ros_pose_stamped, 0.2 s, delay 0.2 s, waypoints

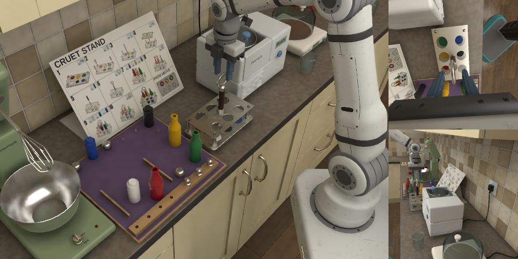R 364 -383 229, -1 0 -100, -74 68 1, 35. Base. Camera 449 650 1011, 0 -71 -70, -100 -1 1
pose: {position: {x: 0.3643, y: -0.3826, z: 0.2291}, orientation: {x: 0.403, y: -0.915, z: -0.004, w: 0.006}}
gripper: {position: 0.0352}
base: {forward: 0.0000, left: 0.0000, turn_left: 0.000}

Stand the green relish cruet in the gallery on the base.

pose: {position: {x: 0.3742, y: -0.3725, z: 0.2491}, orientation: {x: 0.400, y: -0.917, z: -0.002, w: 0.008}}
base: {forward: -0.0006, left: 0.0000, turn_left: 0.000}
